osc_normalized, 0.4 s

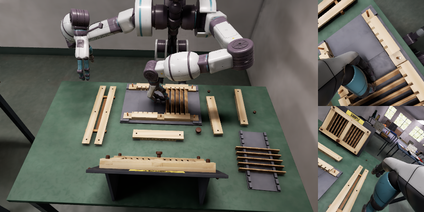R 501 -459 279, 0 0 -100, 100 0 0, 119, tips 21 -14 152, 30 130 154, 6 130 155. L 495 -49 42, 1 70 -72, -2 72 70, 6, tips 20 -45 153, 33 -70 155, 8 -71 154. Base. Camera 1410 -53 1055, -64 -2 -76, -3 100 0

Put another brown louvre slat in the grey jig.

[0.000, 0.000, 0.000, 0.000, 0.000, 0.000, -1.00, 0.000, 0.000, 0.000, 0.000, 0.000, 0.000, 0.000, 0.000, 0.000, 0.000, -0.125, 0.194, -0.007, 0.000, 0.014, 0.87, 0.003, 0.007, 0.002, 0.000, -0.010, 0.000, 0.000, -0.005, -0.006, 0.000, 0.000, 0.000]
